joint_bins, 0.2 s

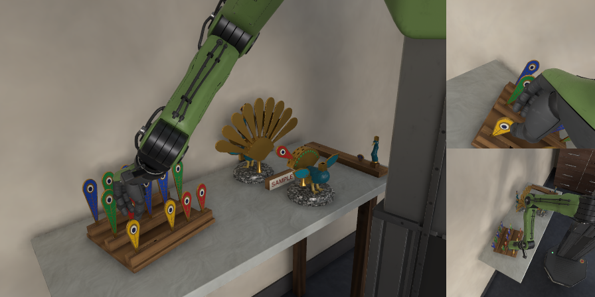R joints -42 53 104 -74 120, 201 -537 921, 0 -12 -99, 5 -99 12, 17, tips 15 31 124, 24 63 126, 6 63 125, -10 40 66. Torso joints 900. Base. Camera 512 86 1317, -64 -67 -37, -71 71 -6

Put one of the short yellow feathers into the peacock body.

137 119 115 138 119 45 128 128 128 128 128 128 128 128 128 128 128 128 128 128 128 128
